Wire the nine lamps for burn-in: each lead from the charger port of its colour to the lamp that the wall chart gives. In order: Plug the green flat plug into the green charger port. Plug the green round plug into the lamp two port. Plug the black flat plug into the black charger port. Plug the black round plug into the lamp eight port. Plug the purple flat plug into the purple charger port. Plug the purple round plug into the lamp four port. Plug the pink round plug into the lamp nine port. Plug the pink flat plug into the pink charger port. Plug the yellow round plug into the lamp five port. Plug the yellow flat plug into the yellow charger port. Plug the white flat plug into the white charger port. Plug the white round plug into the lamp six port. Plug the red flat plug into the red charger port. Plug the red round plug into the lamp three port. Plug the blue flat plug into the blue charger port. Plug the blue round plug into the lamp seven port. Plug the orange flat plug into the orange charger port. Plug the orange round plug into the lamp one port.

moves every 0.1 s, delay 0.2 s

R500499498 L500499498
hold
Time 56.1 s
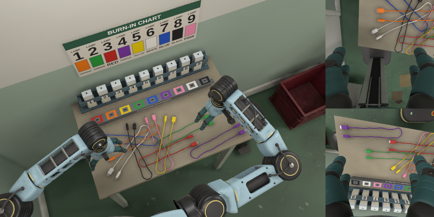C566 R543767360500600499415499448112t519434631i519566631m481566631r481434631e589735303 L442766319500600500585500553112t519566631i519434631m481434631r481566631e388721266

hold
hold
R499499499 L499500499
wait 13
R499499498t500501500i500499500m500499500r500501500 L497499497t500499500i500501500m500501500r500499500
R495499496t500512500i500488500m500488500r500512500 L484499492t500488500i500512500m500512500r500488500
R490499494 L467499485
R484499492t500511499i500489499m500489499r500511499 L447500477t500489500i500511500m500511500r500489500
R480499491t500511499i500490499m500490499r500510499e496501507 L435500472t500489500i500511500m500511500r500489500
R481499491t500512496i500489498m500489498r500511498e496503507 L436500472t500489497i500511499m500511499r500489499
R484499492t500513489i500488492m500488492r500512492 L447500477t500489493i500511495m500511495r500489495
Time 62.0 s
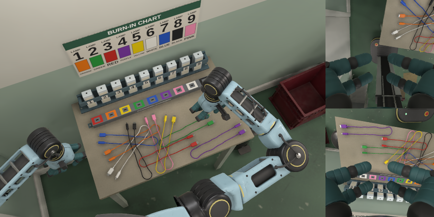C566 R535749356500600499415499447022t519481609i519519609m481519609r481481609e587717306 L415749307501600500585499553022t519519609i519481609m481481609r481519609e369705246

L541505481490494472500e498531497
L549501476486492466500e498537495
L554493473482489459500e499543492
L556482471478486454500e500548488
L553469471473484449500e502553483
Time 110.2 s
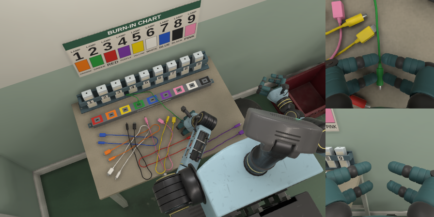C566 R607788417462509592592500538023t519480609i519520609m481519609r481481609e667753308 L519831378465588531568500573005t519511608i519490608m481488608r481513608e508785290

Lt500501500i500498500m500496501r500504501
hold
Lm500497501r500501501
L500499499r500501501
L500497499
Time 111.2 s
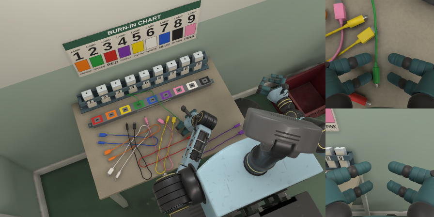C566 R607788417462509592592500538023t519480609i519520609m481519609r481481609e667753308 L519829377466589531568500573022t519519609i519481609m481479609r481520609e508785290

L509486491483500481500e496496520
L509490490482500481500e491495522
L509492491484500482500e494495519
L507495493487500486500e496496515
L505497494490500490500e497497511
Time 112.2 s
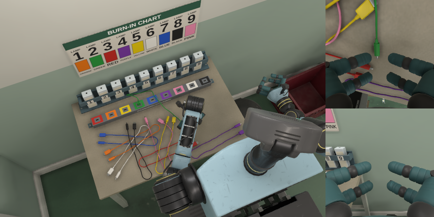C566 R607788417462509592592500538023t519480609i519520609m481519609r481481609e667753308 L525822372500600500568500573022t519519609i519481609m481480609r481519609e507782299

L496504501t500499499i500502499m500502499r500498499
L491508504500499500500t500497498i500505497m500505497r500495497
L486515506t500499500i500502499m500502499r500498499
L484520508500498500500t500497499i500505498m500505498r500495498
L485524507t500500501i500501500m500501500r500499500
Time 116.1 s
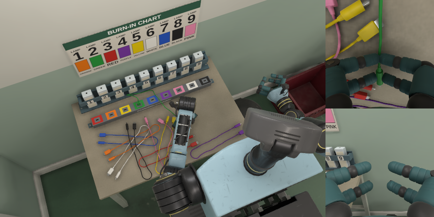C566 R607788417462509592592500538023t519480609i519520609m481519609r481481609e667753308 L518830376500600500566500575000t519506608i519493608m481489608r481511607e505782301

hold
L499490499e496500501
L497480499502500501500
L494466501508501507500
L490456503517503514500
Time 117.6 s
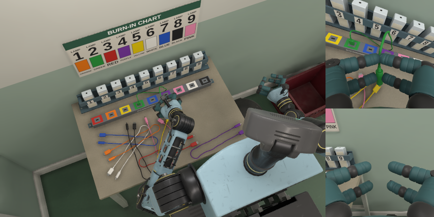C566 R607788417462509592592501539023t519480609i519520609m481519609r481481609e667753308 L492790389468558575582477553000t519506608i519493608m481489608r481511607e483783282

L429465525522508502500e467485489
L426468524520507503500e463481495
L423469523518505505500i500508495e461477500
L421472521515503508500e463476504
L418477517513500513500e471480508
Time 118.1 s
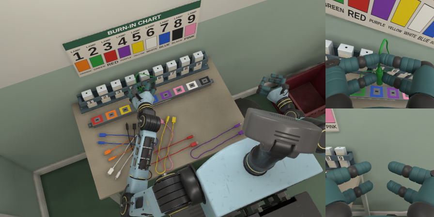C566 R607788417462509592592500538023t519480609i519520609m481519609r481481609e667753308 L464776400476530592588467534000t519505608i519493608m481489608r481511607e469778275

L418484515510496518500e481487511
L421499512508493524500
L429515509506491526500
L446532508503492523500
L464542507501494517500
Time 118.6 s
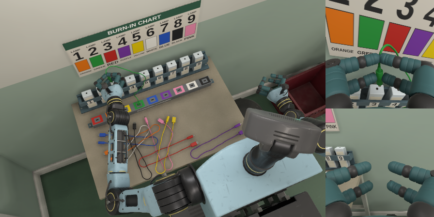C566 R607788417462509592592500538023t519480609i519520609m481519609r481481609e667753308 L432769408469509595593482532000t519506609i519493608m481489608r481511607e458770279

L481541506500496510500
L491534504500498505500
L497521502
hold
hold
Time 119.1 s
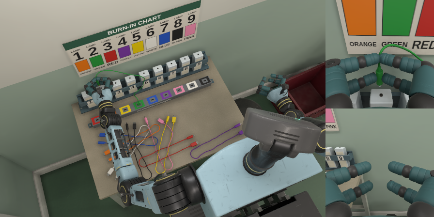C566 R607788417462509592592500538023t519480609i519520609m481519609r481481609e667753307 L419783410463501593593500537000t519506609i519493608m481489608r481511607e469777288

hold
hold
L501503502493500499500
L502506504487500497500
L502510504483500496500
L501513502484500496500
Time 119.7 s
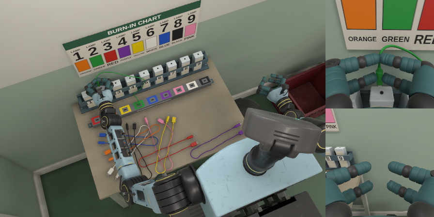C566 R607788417462509592592500538023t519480609i519520609m481519609r481481609e667753307 L419785411462502593593500538000t519506609i519493608m481489608r481511607e470777290

L501512500488500497500
L500509499
hold
L500503499
L500502500
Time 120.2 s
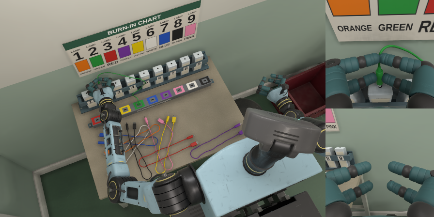C566 R607788417462509592592500538023t519480609i519520609m481519609r481481609e667753308 L420790412462521590593503538000t519506609i519493608m481489608r481511607e459770289

L499501501
hold
L499501501
L499501501501500501500
L499501501503500501500
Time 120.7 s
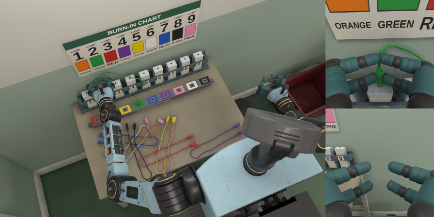C566 R607788417462509592592500538023t519480609i519520609m481519609r481481609e667753308 L419791413463522590593503538000t519506609i519493608m481489608r481510607e459770290

L500500499507501503500
L501500497511501504500
L502500495514500506500
L502501493515499506500m500507496
L502502494511499505500
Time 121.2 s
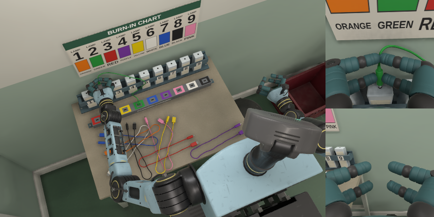C566 R607788417462509592592500538023t519480609i519520609m481519609r481481609e667753308 L419791413463516592593503537000t519506609i519493608m481489608r481510607e463772290

L501503495
hold
hold
hold
L499503499t500494495i500509493m500509494r500492495
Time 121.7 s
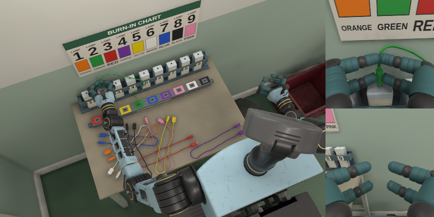C566 R607788417462509592592500538023t519480609i519520609m481519609r481481609e667753308 L420790411462502593593504538000t519506609i519493608m481489608r481510607e474778292

L499504500t500492493i500512490m500512491r500489492
L499507500r500488492
L500509500i500512490m500512491
L500510499
L499511499
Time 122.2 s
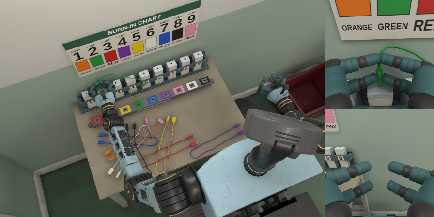C566 R607788416462509592592500538023t519480609i519520609m481519609r481481609e667753308 L420791411462501592592504538000t519505608i519494608m481489608r481510607e474779293

hold
Li500512490
Lt500492493
hold
hold
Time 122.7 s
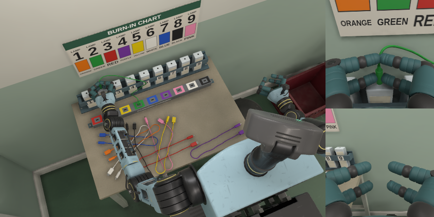C566 R608788416462509592592501538023t519480609i519520609m481519609r481481609e667753308 L420792411462501592592504538000t519505608i519494608m481489608r481510607e475779293

R498499500500498500500 L498503499t500494494i500510491m500511492r500490493
R496498499500494500500 L497501498t500501498i500501497m500504497r500497498
R486498496501486500500 L498500497t500510500i500491500m500495500r500506501
R472500492502478500500 L499500495t500513501i500487501m500492501r500509501
R455503486502471500500 L501500492t500513502i500487502m500491502r500509502
R442506480502467500500 L503498489500500500500t500506501i500493501m500495501
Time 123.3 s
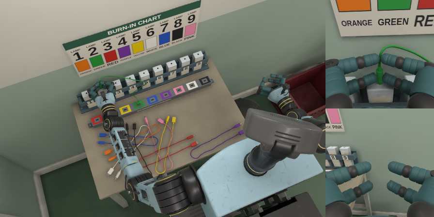C566 R605788416454508588589500546023t519480609i519520609m481519609r481481609e670749311 L420792411462502592592504538005t519511608i519490607m481487608r481513608e475779292

R437508476501467499500 L506495486496498500500r500502501
R435510474500469498500 L510493484492494499500t500499500
R435511472500472497500 L518493483486490498500e491498475
R434512470499474496500 L526495481481487497500e490497478
R433512467499476495500 L535499480477485496500
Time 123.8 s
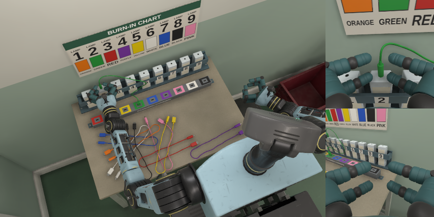C566 R581791407421507561562499579023t519480609i519519609m481519609r481481609e674741335 L422791406459507591591505541023t519519609i519481609m481481609r481519609e474780287

R432512465498478495500 L542504479474485494500
R431513463498480494500 L549509480472486492500
R431513460497482492500 L554513480470488490500
R431513458497483491500 L558516480468491489500e520505523
R431512455497485490500 L560519479466497488500
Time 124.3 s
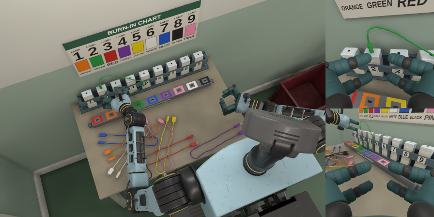C566 R553797394407513535535498594023t519480609i519519609m481519609r481481609e666752345 L437793398444539573582515555022t519519609i519481609m481481609r481519609e474780281

R431512453497487489500 L559522479465507488500
R432512451498488488500 L555524478464519488500
R433512450498490487500 L544522479467530490500
R434512449498491486500 L532520481471539492500
R435512447497493485500e439537486 L521517484476545494500e472490496
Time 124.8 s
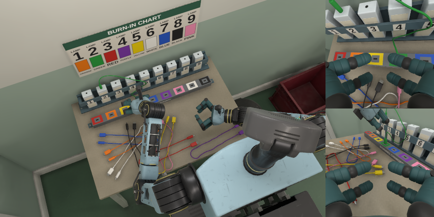C566 R525803375405527517517498599023t519480609i519519609m481519609r481481609e651766349 L461802389455575548588527540022t519519609i519481609m481481609r481519609e481782288

R436512447497494484500e434533483 L513514487480549496500
R437513446498495482500e430528479 L506511489484550497500
R439514447498496481500e426522477 L502509491486550498500
R445513451498497481500e428514478 L499508492488550500500
R454513458498498481500e434507482 L497507493489550501500
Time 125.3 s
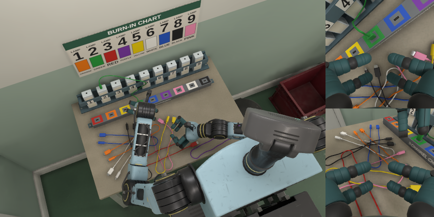C566 R500810355412547508508499600023t519480609i519519609m481519609r481481609e627781343 L469809383488591539593525472022t519519609i519481609m481481609r481519609e471778287

R467510469498498484500 L495506494491550502500
R479508480499499487500 L494505495492550502500
R490505489499499491500 L493504495492550503500
L493504495493550503500
L492503495494549504500
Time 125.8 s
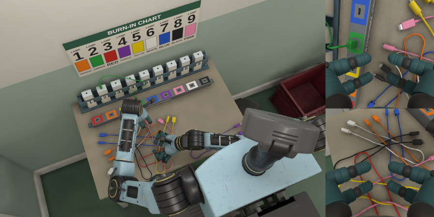C566 R484816340425566504505500600023t519480609i519519609m481519609r481481609e603784336 L467813380509596526550518415022t519519609i519481609m481481609r481519609e460771289

L492504496495549505500
L492504496496549506500
L492504496496550506500
L492504496497550506500
L492504496498550507500
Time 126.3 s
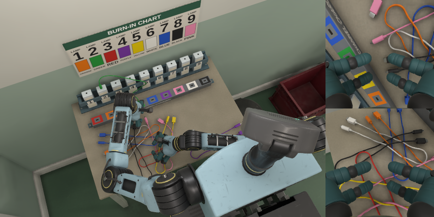C566 R483816340427569503505500600023t519480609i519519609m481519609r481481609e600784336 L464815378514599509482512402022t519519609i519481609m481481609r481519609e455764296

L492504496500550507500
L493504496500551507500
L493505496501551506500
L493506497502550506500
L494506497502546505500
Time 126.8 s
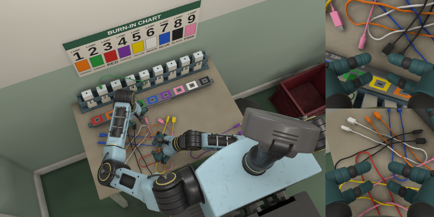C566 R483816340427569503505500600023t519480609i519519609m481519609r481481609e600784336 L460817376508600499421505438022t519519609i519481609m481481609r481519609e452760300

L496506497503541505500
L497507498502530503500
L498508498501519502500
L499506498501509501500
hold
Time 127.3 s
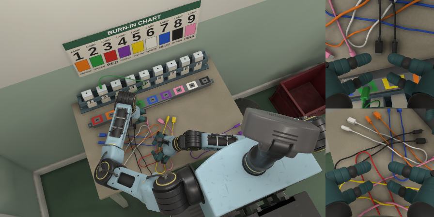C566 R483816340427569503505500600023t519480609i519519609m481519609r481481609e600784336 L458820375501600500400501492022t519519609i519481609m481481609r481519609e450757300

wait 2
L501499500
hold
R498501500t500505500i500495500m500495500r500505500 L501501500
R494505500 L502504499500499500500
R488510500t500505500i500495500m500495500r500505500 L503510497
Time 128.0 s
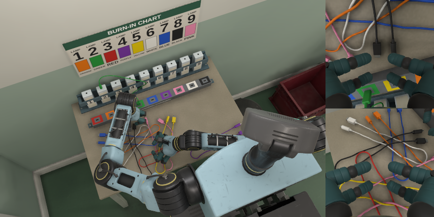C566 R483816340427569503505500600023t519480609i519519609m481519609r481481609e600784336 L457821375500600500400500497022t519519609i519481609m481481609r481519609e450758299

R483516500t500505500i500495500m500495500r500505500 L503516497500498500500
R481520500t500505500i500495500m500495500r500505500 L503520496
R484522500t500505500i500495500m500495500r500505500 L503522497500498500500
R489522500t500505500i500495500m500495500r500505500 L502521497
R494520500t500505500i500495500m500495500r500505500 L502518498
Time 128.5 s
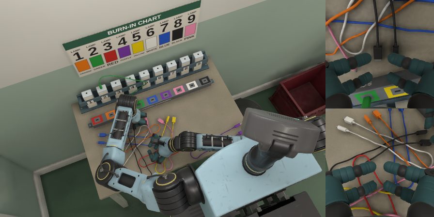C566 R478821340427569503505500600008t519488609i519512609m481512609r481488609e595783336 L458826374500600500400500495022t519519609i519481609m481481609r481519609e451759299

R498516500t500505500i500495500m500495500r500505500e495498503 L502513499
R500511500t500502498i500497498m500497498r500503498e497498506 L502509500
R501507500t500507494i500490492m500489492r500511492e498498507 L501505498
Rt500512489i500482483m500482483r500517483 L501503495
Rt500515486i500479478m500479477r500521477 L501502491t500501501
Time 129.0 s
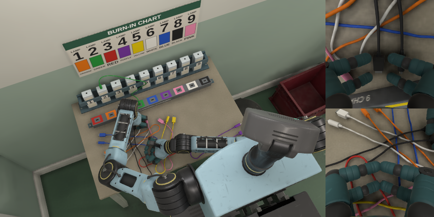C566 R475829340427568503505500600000t519494610i519507610m481507610r481494609e591782335 L458833374500600500400500494022t519518609i519481609m481481609r481519609e453761299

Rt500514487m500480478r500521478 L501501487
Ri500480479m500481479 L501501485t500502501
Rr500520479 L502500484
L502500486
L502500490
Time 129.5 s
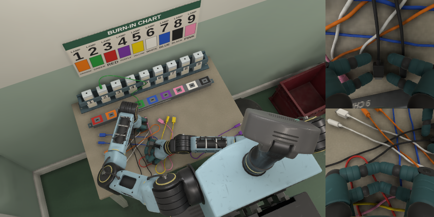C566 R474829340427568503505500600000t519496608i519505608m481504608r481495607e590781336 L458834371500600500400500494022t519519609i519481609m481481609r481519609e452761296

L501501495
L501502499
L501503501i500501501
L501504502
Lt500500501
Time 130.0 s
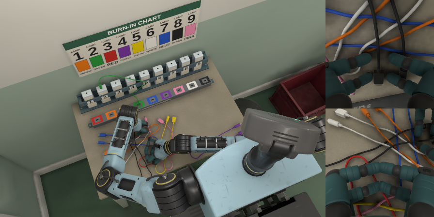C566 R474829340427568503505500600000t519496608i519505608m481504608r481495608e590781336 L458834367500600500400500494023t519519609i519480609m481481609r481519609e451761293

hold
hold
hold
L501504501m500500501r500501501
Li500499501
Lt500496501i500505501m500504501r500496501
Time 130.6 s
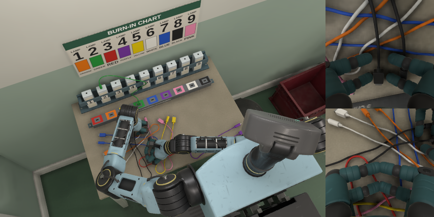C566 R474829340427568503505500600000t519496608i519505608m481504608r481495607e590781337 L458834367500600500400500494021t519519609i519482609m481481609r481519609e451761294

hold
Lt500495500m500505500r500495500
Lt500495500i500505500m500505500r500495500
Li500505500m500499500r500501500
Lt500496501
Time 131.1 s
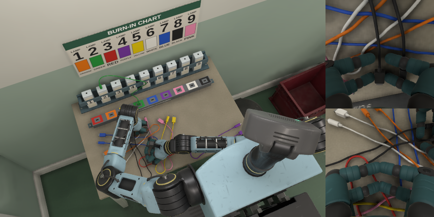C566 R474829340427568503505500600000t519496608i519505608m481504608r481495608e590781336 L459834368500600500400500494011t519514608i519486609m481485609r481515609e451761294

Lt500496501i500504501
R503503501 Lt500496501i500504501r500501501
Lt500496501i500504501
Lt500500501i500501500m500500501
Lt500498498i500504497m500505498r500495498
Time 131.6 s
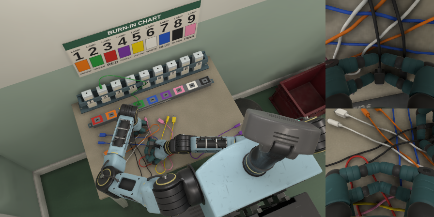C566 R474829340427568503505500600000t519496608i519505608m481504608r481495607e590781336 L458834368500600500400500494001t519508609i519492609m481484608r481516608e451761294

Lt500495496i500508494m500509495r500492495
L501502499t500494496i500509494m500510495r500490495
L501497499
L501491499
L501483500m500508495r500492495
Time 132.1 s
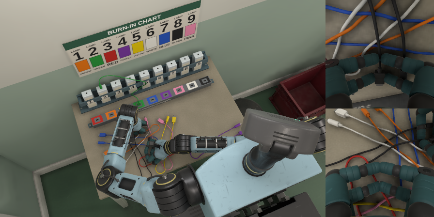C566 R474829340427568503505500600000t519496608i519505608m481504608r481495607e590781336 L458834368500600500400500494000t519508608i519492608m481486608r481514608e451761294

L501481500i500509494
hold
L501493500
hold
hold
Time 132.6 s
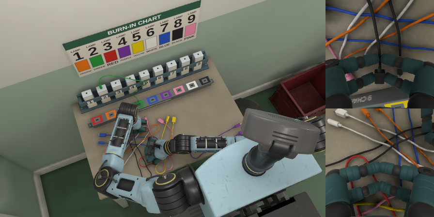C566 R474829340427568503505500600000t519496608i519505608m481504608r481495607e590782336 L458829368500600500400500494000t519508608i519492608m481486608r481514608e450760293

hold
hold
hold
L502500500
L503500501
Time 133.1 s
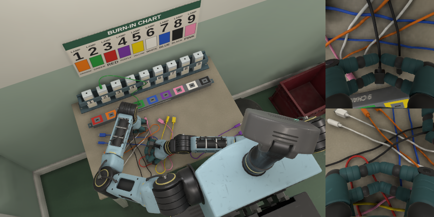C566 R474829340427568503505500600000t519496608i519505608m481504608r481495607e591782336 L458829368500600500400500494000t519508608i519492608m481486608r481514608e450760293

hold
hold
hold
hold
hold
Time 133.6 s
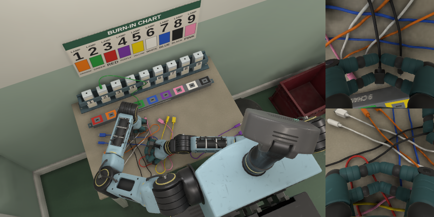C566 R474829340427568503505500600000t519496608i519505608m481504608r481495607e590782336 L459829368500600500400500494000t519508608i519492608m481486608r481514608e450760294

hold
hold
hold
hold
L501490499t500493495i500511492m500511493r500489493
L501480498499498500500t500488491i500517485m500517486r500483486
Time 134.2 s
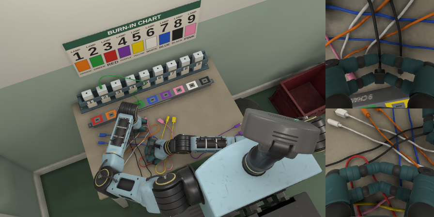C566 R474829340427568503505500600000t519496608i519505608m481504608r481495607e590782336 L459829368500600500400500494000t519508608i519492608m481486608r481514608e450760294

L501465495495489496500t500486487i500521479m500521480r500479480
L501454491491478491500t500486487
L500446486487468485500t500486487
L500442482485462481500t500487489i500518482
L499441478485460477500t500488490i500518483
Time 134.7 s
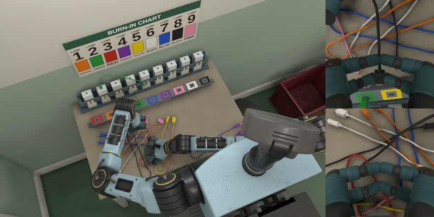C566 R474829340427568503505500600000t519496608i519505608m481504608r481495607e590782336 L459818366506600495402505480000t519506606i519496606m481487608r481513608e448757293

L500441476487460474500
L500441474490461472500
L500440472493461472500
L500440470495462472500e486479449
L500439470497463473500e488473442
